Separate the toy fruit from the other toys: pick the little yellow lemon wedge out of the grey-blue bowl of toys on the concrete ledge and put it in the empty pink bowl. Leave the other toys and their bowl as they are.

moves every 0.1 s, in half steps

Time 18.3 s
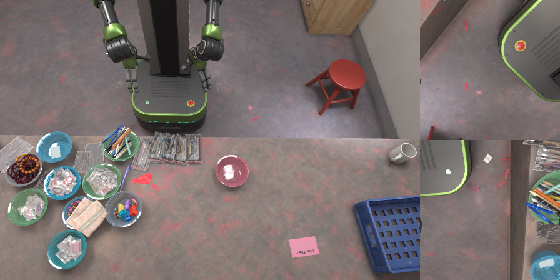C565 R434736432502600499506498400126t500425646i512574647m488574647e404652491 L501744441498600497435501576126t500575645i512426647m488426647e514651507

R500498502t500501500i500499500m500499500 L500498502
R502496490498504500500t500509500i500491500m500491500 L504496496498498500500
R507490472492508498500t500512500i500488500m500488500 L513490487496494500500
R515482445486514497500t500511500i500489500m500489500 L525482473492488500500
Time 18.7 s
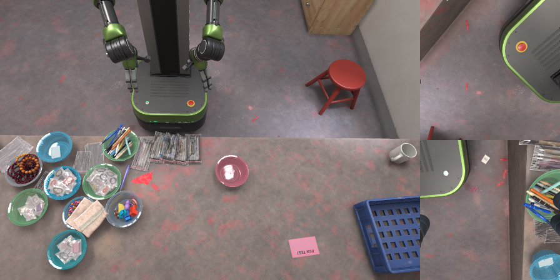C565 R435735430502600496503496400111t500435646i512563647m488563647e404652491 L502743439498600496434502575126t500575645i512426647m488426647e514651507

R520472423482520495500t500510499i500490499m500490499 L538472462488484497500
R525462403478526493500t500511500i500489500m500489500 L548466452486480497500
R525456389476530491500t500511500i500489500m500489500 L556460449484478495500
R524448379472532491500t500512500i500488500m500488500 L564456449484476495500
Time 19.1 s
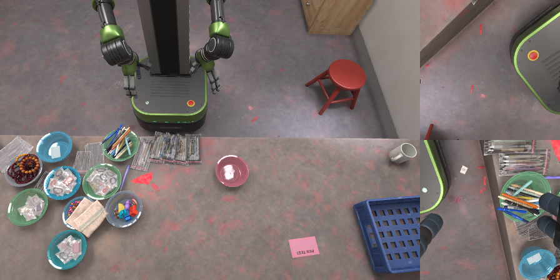C565 R439730414504599484488485402086t500448646i512551647m488551647e406652485 L510738431500599488426508567126t500575645i512426647m488426647e513651507

R522442377472534491500t500511500i500489500m500489500 L570454451484476495500
R518436379472534491500t500511500i500489500m500489500 L572454455484476495500
R516432379474536489500t500504500i500497500m500497500 L574452459482476493500
R512430380475536487500t500513498i500490499m500490499 L578452466484474493500
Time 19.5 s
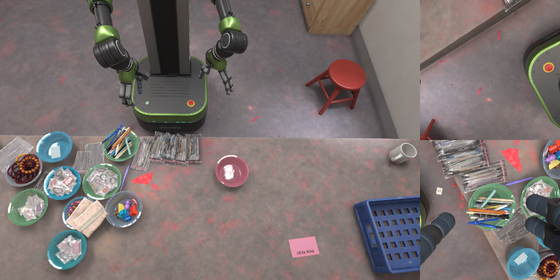C565 R442719393505595469468472409065t500458646i512541647m488541647e409651477 L522730423505598480418516555126t500575645i512426647m488426647e512651506

R510426382477536487500t500503500i500498500m500498500 L580450470484474491500
R505420384477534485500t500513498i500489499m500489499 L581450474484476491500
R503416386477534485500t500497500i500501500m500501500 L581450478484476491500
R497414390477534485500t500497500 L583450484486476491500
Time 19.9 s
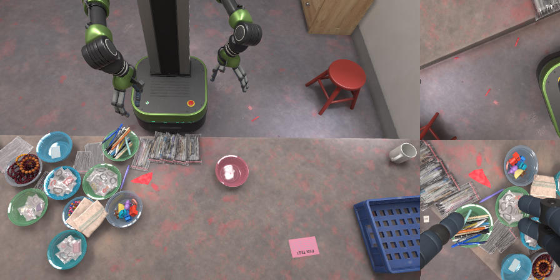C565 R443706373505590456449464422052t500466645i512535646m488535646e410649469 L535722419513595473412523541126t500575645i512426647m488426647e510651505

R495412394477536483500t500494501 L583450488486476491500
R493408396479536483500 L582448494486476489500
R491404397479536481500 L582448498486476489500
R487400401479534481500 L584448504486476489500
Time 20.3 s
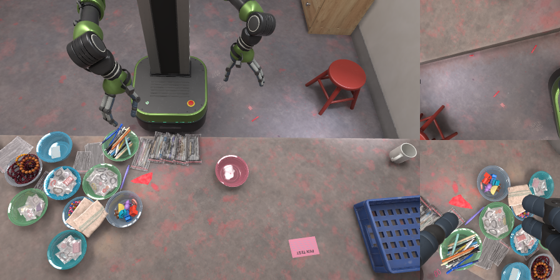C565 R442691355503583445431462439059t500461645i512538646m488538646e411646461 L549714417521592468408530526126t500575645i512426647m488426647e509652504

R484398405479534479500 L584448508488476489500
R482394407479532479500 L584446512489476487500
R480392411481532477500 L581446514489478487500
R478390415481532477500 L579446520489478487500
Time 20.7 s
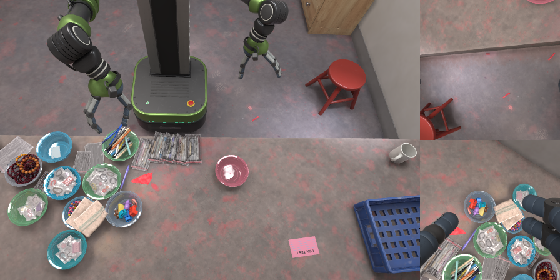C565 R439674339502576435416466457059t500461645i512538646m488538646e410643453 L563705419531588465408537512126t500575645i512426647m488426647e508652503

R474388419481532475500 L579446524491478488500
R474386423481530475500 L577446528491476488500
R471382427481530475500 L577446532491476488500
R469380428481528473500 L574446536491476488500
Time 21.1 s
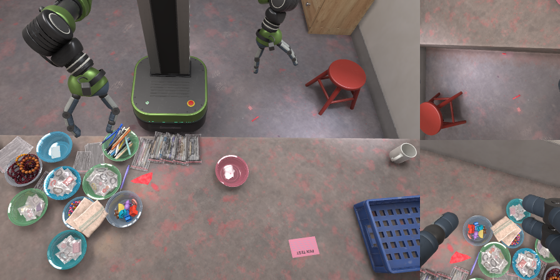C565 R435655326500569428406475476059t500461645i512538646m488538646e409639445 L576696423541584465410543498126t500575645i512426647m488426647e507652502

R467378432481528473500 L572444537491478488500
R467382440483526471500 L568446541493478488500
R468386446485524473500 L562450541493480488500
R472396457485520475500 L554454539495480488500
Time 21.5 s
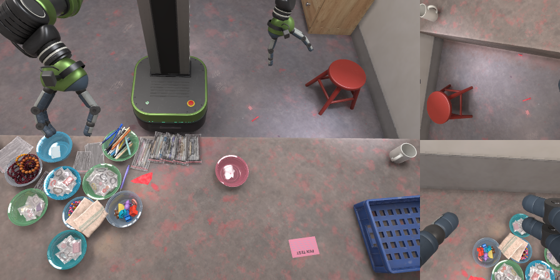C565 R430636315499563422401489492059t500461645i512538646m488538646e408634438 L588687429551580467414549485126t500575645i512426647m488426647e507652501

R474408465487516479500 L544462536494484490500
R477428475489512483500 L535468530496486492500
R483442481493510488500 L527476525498490494500
R489462487494508492500 L517482517
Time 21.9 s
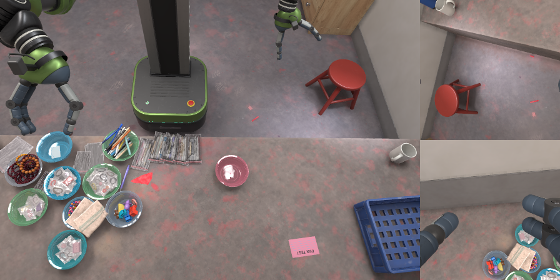C565 R427624311499558419400498499059t500461645i512538646m488538646e406631433 L594682434557577469418552478126t500575645i512426647m488426647e507652500

R494476494496504494500 L510490510500496498500
hold
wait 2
R498500504
hold
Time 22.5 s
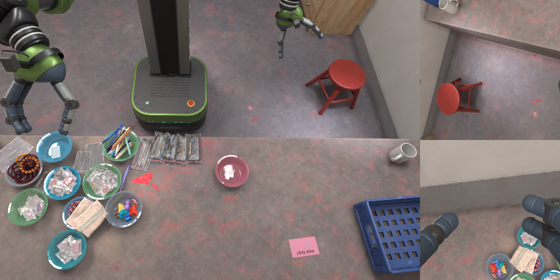C565 R426622310500557418400500501059t500461645i512538646m488538646e406630432 L595682434557576470418553477126t500575645i512426647m488426647e507652500

hold
R498498504
L498498504
R498498504
R498498504
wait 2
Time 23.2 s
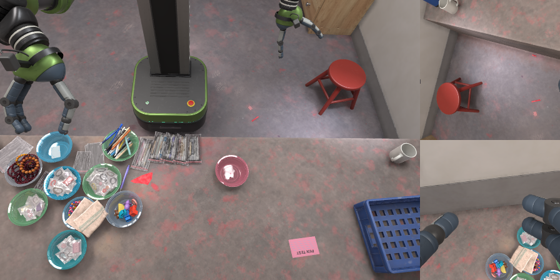C565 R426622310500557418400500501059t500461645i512538646m488538646e406631433 L595682435557576470418553477126t500575645i512426647m488426647e507652500

hold
R500500502 L500500502
R500506502e500506498 L500506502e500508500
R500514502e500514498 L500514502e500516500
R500524504e500526498 L500524502e500526500
R498532502e500534498 L500532502e500536500
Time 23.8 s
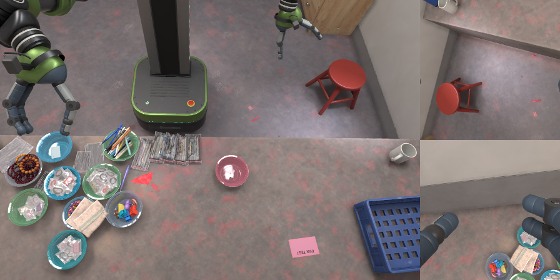C565 R426625310500557418400500501059t500461645i512538646m488538646e406633433 L595684435557576470418553477126t500575645i512426647m488426647e507654500

R498542502e500544498 L500542502e500544500
R498550502e500550498 L500550502e500550500
R500558502e500554500 L498558502e498554502
R500562504e500556502 L498564502e498554502
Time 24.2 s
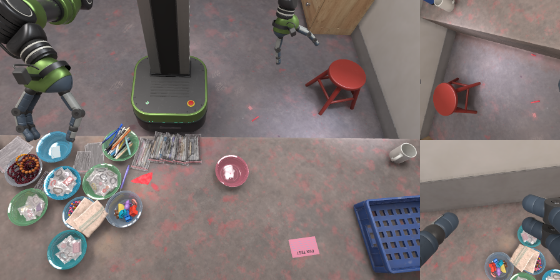C565 R426633310500557418400500501059t500461645i512538646m488538646e406640433 L595692435558576470418553477126t500575645i512426647m488426647e506661500

R500562504e500556502 L498564502e498554502
R500556502e500554500 L500558502e500554500
R498552502e500552498 L500552502e500554500
R498552502e500552498 L500552502e500554500
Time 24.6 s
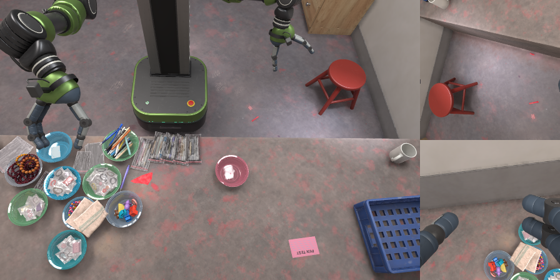C565 R426643310500557418400500501059t500461645i512538646m488538646e406650433 L595702435557576470418553477126t500575645i512426647m488426647e506670501

R498552502e500552498 L500552500e500554500
R500550502e500552498 L500552500e500554500
R500548502e500552498 L500548502e502554500
R500550502e500552498 L500550502e500554500
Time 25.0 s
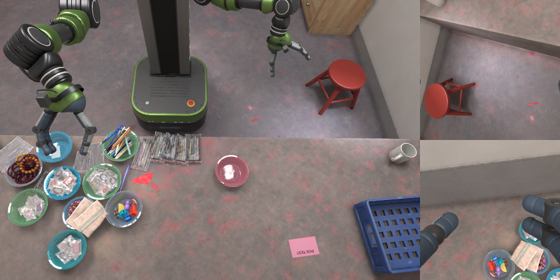C565 R426651310500557418400500501059t500461645i512538646m488538646e406658433 L595711435557576470418553477126t500575645i512426647m488426647e506679501

R500552502e500552498 L500550502e500554500
R498552502e500552498 L498552502e500554500
R498554502e500554500 L498554502e500554500
R498552502e500554498 L498554502e500554500
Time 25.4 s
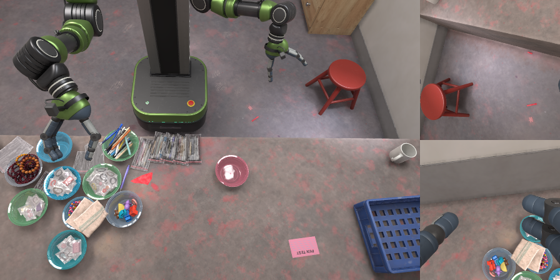C565 R426660310500557418400500501059t500461645i512538646m488538646e406667433 L595719435557576470418553477126t500575645i512426647m488426647e506688501

R500552502e500554498 L500552502e500554500
R500550502e500552498 L500550502e502554500
R500550504e500552498 L500550502e502554500
R500552504e500554500 L500554500e500554500
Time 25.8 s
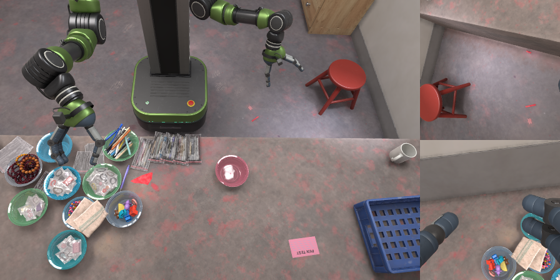C565 R426669310500557418400500501059t500461645i512538646m488538646e406676433 L595728435557576470418553477126t500575645i512426647m488426647e506697501

R500552502e500554498 L500554500e500554500
R498552502e500552498 L500552500e500554500
R498552502e500552498 L500552502e500554500
R498550502e500552498 L500550502e500554500
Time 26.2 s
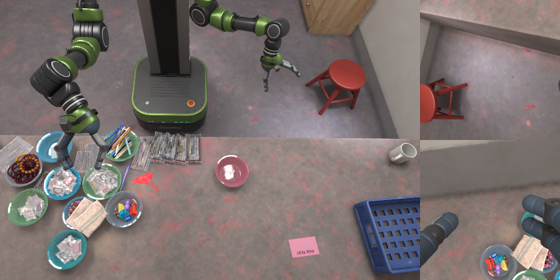C565 R426678310500557418400500501059t500461645i512538646m488538646e406685433 L595737435558576470418553477126t500575645i512426647m488426647e506705500

R500552502e500554498 L500552502e500554500
R500552502e500554498 L500554502e500554500
R500554502e500554498 L500554502e500554500
R500552502e500554498 L500552502e500554500
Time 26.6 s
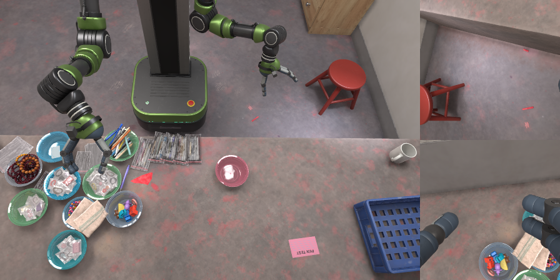C565 R426687310500557418400500501059t500461645i512538646m488538646e406694433 L595746435557576470418553477126t500575645i512426647m488426647e506714500

R500554502e500554498 L498552502e500554500
R500550502e500552498 L498550502e500554500
R498552502e500552498 L498554500e500554500
R498550502e500552498 L500552500e500554500
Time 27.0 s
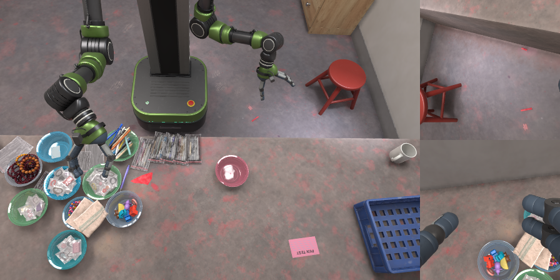C565 R426696310500557418400500501059t500461645i512538646m488538646e406703433 L595755435557576470418553477126t500575645i512426647m488426647e506723501

R498552502e500552498 L500552500e500554500
R500552502e500552498 L500550502e500554500
R500548502e500552498 L500548502e500554500
R500542502e500550496 L500544502e502554498
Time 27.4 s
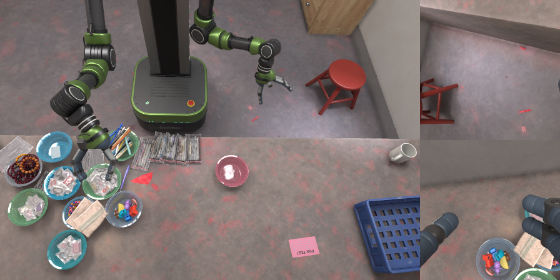C565 R426705310500557418400500501059t500461645i512538646m488538646e406712433 L595763435558576470418553477126t500575645i512426647m488426647e506732500

R500534502e500544494 L500536502e502550498
R500524502e500532494 L500526502e502538498
R500516502e500520496 L500516502e502522500
hold
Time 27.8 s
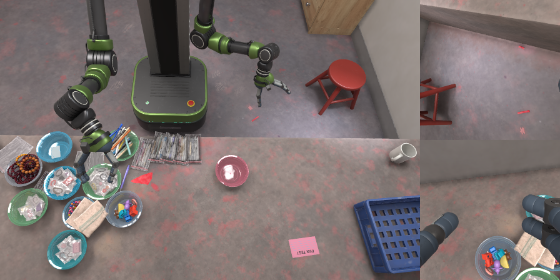C565 R426709310500557418400500501059t500461645i512538646m488538646e406718433 L595769435557576470418553477126t500575645i512426647m488426647e507739500

hold
hold
hold
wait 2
R498502502 L498504500
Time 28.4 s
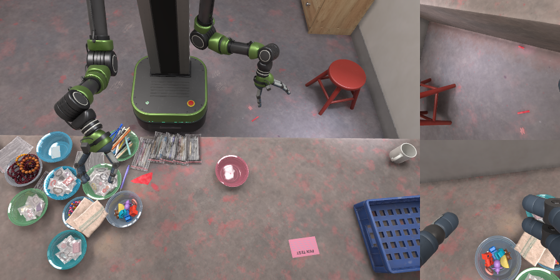C565 R426710310500557418400500501059t500461645i512538646m488538646e406718433 L595769435557576470418553477126t500575645i512426647m488426647e507739500

R498510502e500510498 L498510500e500510500
R498520502e500520498 L500520500e500522500
R500530502e500532498 L500530502e500534500
R500540502e500542498 L500540502e500544500
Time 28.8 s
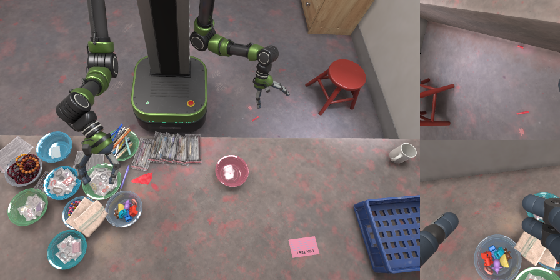C565 R426714310500557418400500501059t500461645i512538646m488538646e406721433 L595773435557576470418553477126t500575645i512426647m488426647e507742500

R500548502e500550498 L500550502e500550500
R500558502e500556502 L500560502e498554502
R500564502e500558502 L500566500e498554502
R500562502e500556502 L500562500e498554502
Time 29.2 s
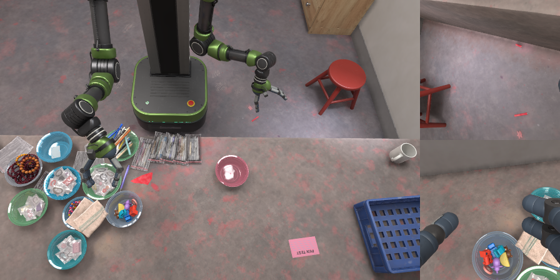C565 R426723310500557418400500501059t500461645i512538646m488538646e406730433 L595783435557576470418553477126t500575645i512426647m488426647e506750500

R500556500e500554500 L498556500e498554500
R498552500e500552498 L500552502e500554500
R498552502e500552498 L500552502e500554500
R498550502e500552498 L500550502e500554500
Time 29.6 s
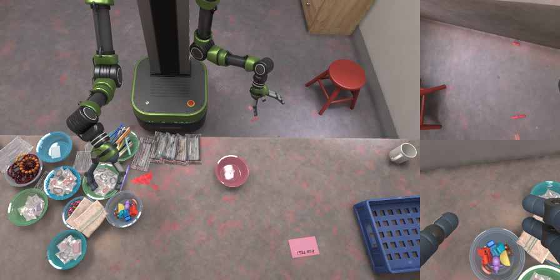C565 R426733310500557418400500501059t500461645i512538646m488538646e406738433 L595792435557576470418553477126t500575645i512426647m488426647e506759500

R500552502e500554500 L500552500e500554500
R500550502e500552498 L500550500e500554500
R500554502e500554500 L500554500e500554500
R500552502e500554498 L500554500e500554500
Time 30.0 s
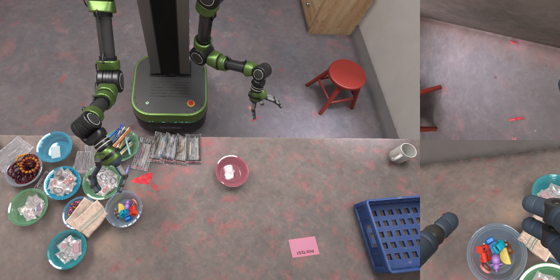C565 R426741310500557418400500501059t500461645i512538646m488538646e406747433 L595801435557576470418553477126t500575645i512426647m488426647e506768500

R500552502e500554498 L500552502e500554500
R500554500e500554498 L500554502e500554500
R500552500e500554498 L500552502e500554500
R500552502e500554498 L498552500e500554500
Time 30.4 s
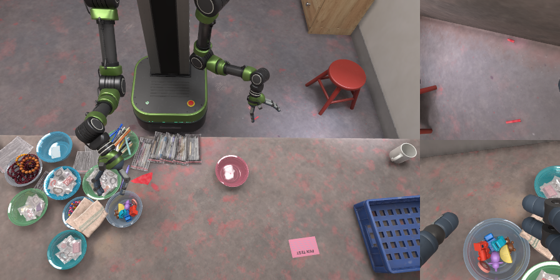C565 R426751310500557418400500501059t500461645i512538646m488538646e406756433 L595810435557576470418553477126t500575645i512426647m488426647e506777500

R500552502e500554500 L498554500e500554500
R498550502e500554498 L500552500e500554500
R498554502e500554498 L500554502e500554500
R498554502e500554500 L500554502e500554500
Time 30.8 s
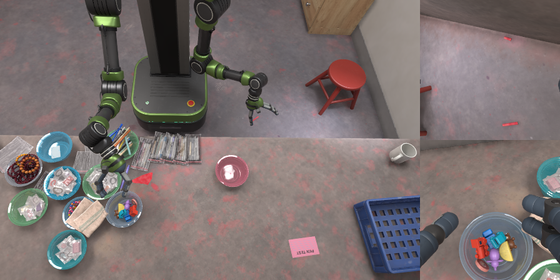C565 R426759310500557418400500501059t500461645i512538646m488538646e406765433 L595819435557576470418553477126t500575645i512426647m488426647e506786500

R500552502e500552498 L500550500e500554500
R500550500e500552498 L500550500e500554500
R500552500e500552498 L500552500e500554500
R500550500e500552498 L500552502e500554500
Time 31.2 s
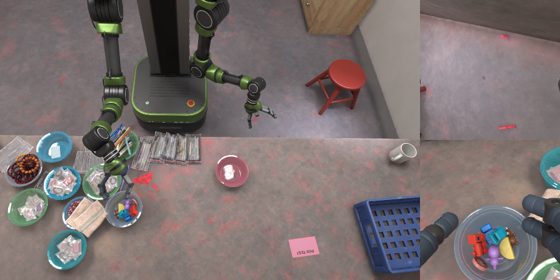C565 R426768310500557418400500501059t500461645i512538646m488538646e406774433 L595827435557576470418553477126t500575645i512426647m488426647e506795500

R500550502e500554498 L500552502e500554500
R500550502e500554498 L500552500e500554500
R500554502e500554500 L500554500e500554500
R500552502e500554500 L500552500e500554500
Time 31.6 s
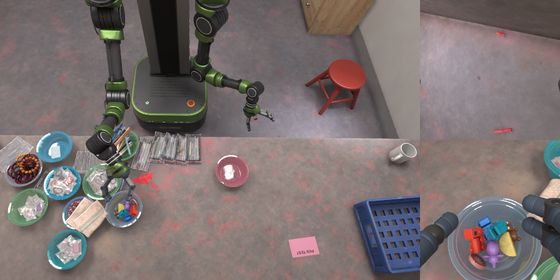C565 R426777310500557418400500501059t500461645i512538646m488538646e406783433 L595836435557576470418553477126t500575645i512426647m488426647e506803500

R500548502e500552498 L500548500e500554500
R498540502e500550496 L500540500e502554498
R498532500e500542494 L500532500e502546498
R498522500e500528496 L500522502e500532500
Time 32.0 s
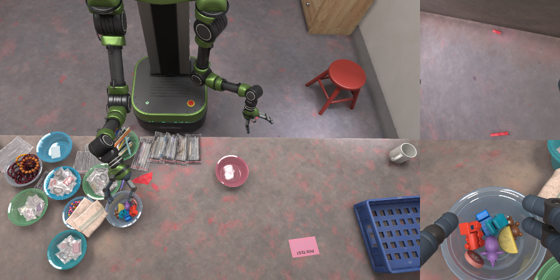C565 R426784310500557418400500501059t500461645i512538646m488538646e406791433 L595843435558576470418553477126t500575645i512426647m488426647e507812500

Le500516500
R500504502
L500502500
hold
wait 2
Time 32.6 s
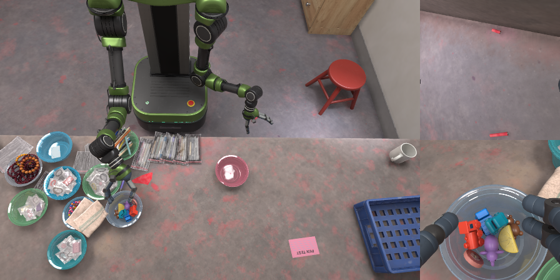C565 R426785310500557418400500501059t500461645i512538646m488538646e406793433 L595844435557576470418553477126t500575645i512426647m488426647e507814500

R500502500502506498500
R498504500506510494500
R498508498510518490500
R496508496513522487500
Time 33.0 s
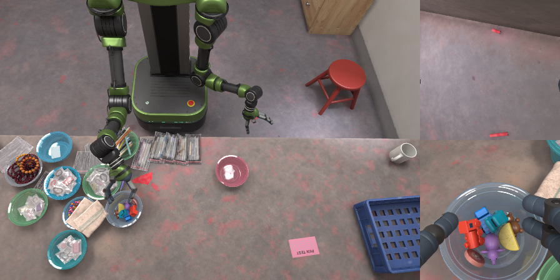C565 R426786310497560420400502505059t500461645i512538646m488538646e406793432 L595844435557576470418553477126t500575645i512426647m488426647e507814500

R494512494517528485500
R494512494519532483500
R494514494519534483500
R494512494519534481500
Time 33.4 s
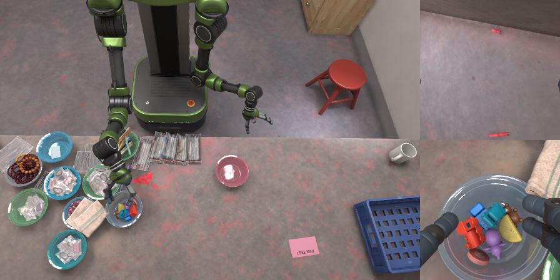C565 R425788309490568427403510523059t500461645i512538646m488538646e408791430 L595844435557576470418553477126t500575645i512426647m488426647e507814500

R492512494519534481500
R492514494521534481500
R492514494521534481500
R494514494519534481500
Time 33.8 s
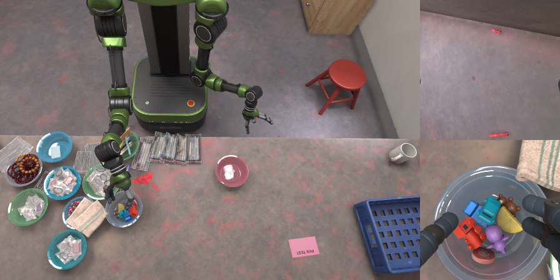C565 R423791308485577438411516542059t500461645i512538646m488538646e409788427 L595844435557576470418553477126t500575645i512426647m488426647e507814500

R494512496519532483500
R494512496517530485500
R494510496515526487500
R494508496513522489500
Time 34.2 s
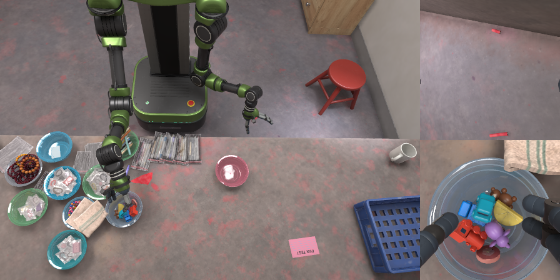C565 R422793308483585450422519559059t500461645i512538646m488538646e410785424 L595844435557576470418553477126t500575645i512426647m488426647e507814500

R494506496510518490500
R496504498508514492500
hold
hold
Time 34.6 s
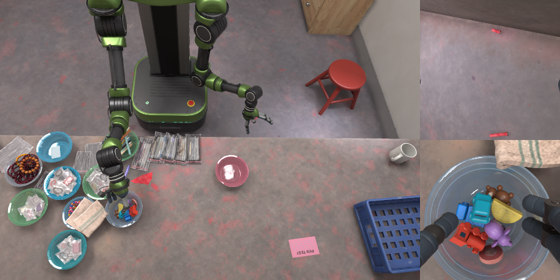C565 R422794307483588456428519567059t500461645i512538646m488538646e411783422 L595844435557576470418553477126t500575645i512426647m488426647e507814500

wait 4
R500498500
hold
hold
R500498500
hold
hold
R502500498500502504500t500508500i500492500m500492500
R504504496498504508500t500512500i500488500m500488500
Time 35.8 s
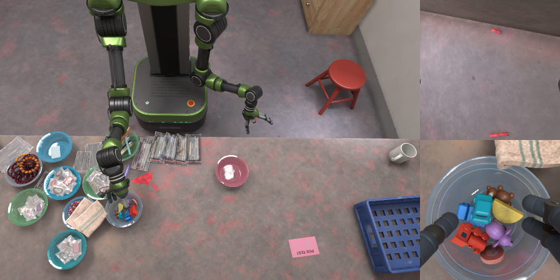C565 R422794307482588456428519567057t500463646i512537646m488537646e411782422 L595844435557576470418553477126t500575645i512426647m488426647e507814500

R508508492497508514500t500512500i500488500m500488500
R511512488497510520500t500503500i500498500m500498500
R511514486497510524500t500506498i500496499m500496499
R511514486495510524500t500501500i500499500m500499500
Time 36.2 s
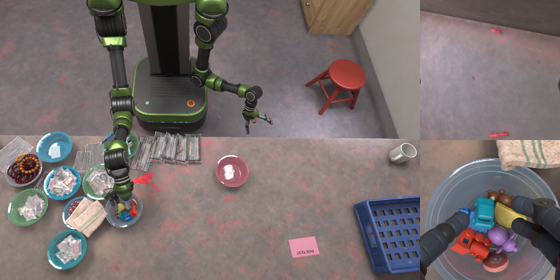C565 R423796305472585456430513570038t500473645i512527646m488527646e414782422 L595844435557576470418553477126t500575645i512426647m488426647e507814500

R509514488495510522500t500505499i500496499m500496499
R508514490495510518500t500506499i500495499m500495499
R506520490497506514500t500500501i500500501m500500501
R504526490498504510500t500502500i500498500m500498500
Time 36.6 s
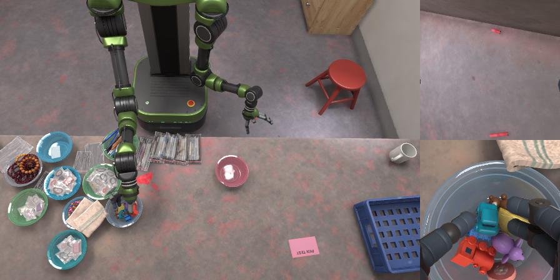C565 R424799303460580456433507574028t500478644i512523646m488523646e418780421 L595844435557576470418553477126t500575645i512426647m488426647e507814500

R500530492t500497501i500501501m500501501
R498526494
R498520496
R498514498
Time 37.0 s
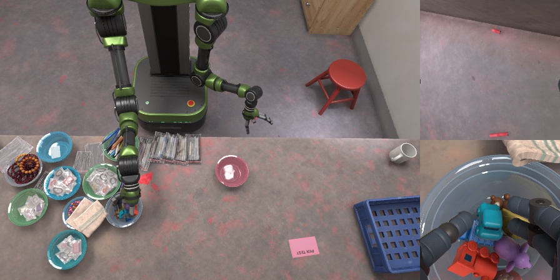C565 R424803301458579456433506574031t500476645i512524647m488524647e419780421 L595844435557576470418553477126t500575645i512426647m488426647e507814500

R498508500
hold
hold
Rt500504500i500496500m500496500
